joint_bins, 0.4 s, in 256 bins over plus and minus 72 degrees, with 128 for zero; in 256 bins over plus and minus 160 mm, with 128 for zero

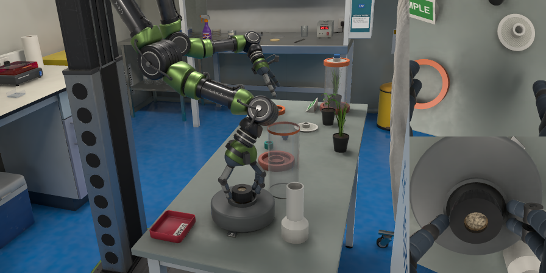R joints 13 25 50 -30 -101 -49, 530 -383 85, 1 0 -100, 80 60 1, 66, tips 0 -42 146, 12 41 147, -12 41 146. L joints 37 2 87 49 -92 49, 508 396 145, 47 3 -88, 10 -99 2, 126, tips 0 75 145, 12 -74 147, -12 -74 147. Torso joints 813. Camera 777 -1414 695, -29 88 -38, 95 29 -7

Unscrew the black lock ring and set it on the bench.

138 137 113 175 118 202 134 128 128 128 128 128 128 128 128 128 128 128 128 128 128 128 255 128 128 128 128 128 128 128 128 128 128
